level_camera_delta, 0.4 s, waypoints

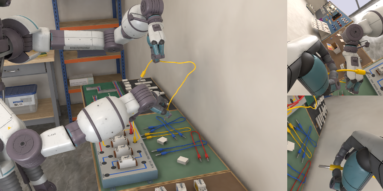R 92 599 1244, 67 69 27, -18 -20 96, 0, tips 23 43 132, 28 69 135, 8 55 79. L 41 379 1281, 1 100 -3, -24 3 97, 0, tips 25 -49 133, 28 -63 134, 9 -56 78. Base. Camera 843, -1 38 92, 100 4 0

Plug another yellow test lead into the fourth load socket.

R391445519499499491500t504522489i503480487m500500500 L443446535500500501501t503478487i505519486m500500501 B500500500
